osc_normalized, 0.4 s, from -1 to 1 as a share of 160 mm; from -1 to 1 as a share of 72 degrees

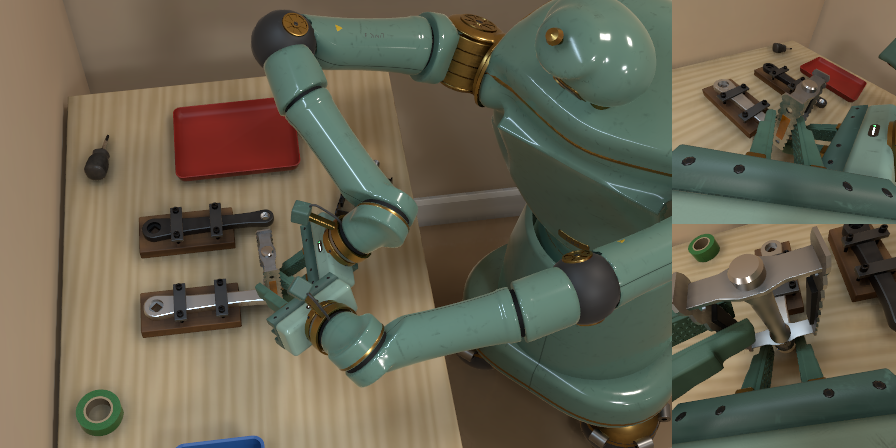R 617 -248 844, 52 -50 -69, -69 -72 0, 27. L 648 -233 901, -18 -91 -37, -98 19 1, 21. Camera 1229 377 2216, -44 -37 -81, -62 78 -2

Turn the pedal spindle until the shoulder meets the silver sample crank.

[-0.008, -0.012, 0.005, 0.002, 0.008, 0.156, 0.51, -0.030, 0.024, 0.000, 0.001, -0.002, 0.052, 0.65]
